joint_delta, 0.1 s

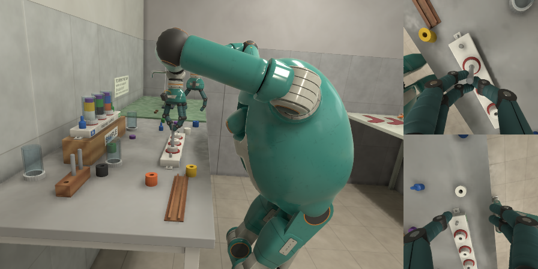R joints 80 127 -63 132 -69 76 37, 299 -419 153, 0 0 -100, -99 16 0, 68, tips 0 -43 146, 12 42 147, -12 41 147. L joints 126 21 -86 90 -73 85 61, 379 -101 129, -2 10 -99, 84 -54 -7, 0, tips 0 9 144, 12 -11 146, -12 -1 143. Torso joints 432. Base. Camera 329 873 386, -6 -96 -28, -100 4 7

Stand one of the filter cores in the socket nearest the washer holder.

R501501501500501501500501t500500500i500500500m500500500 L493499494505493493504500t500486494i500519492m500505497
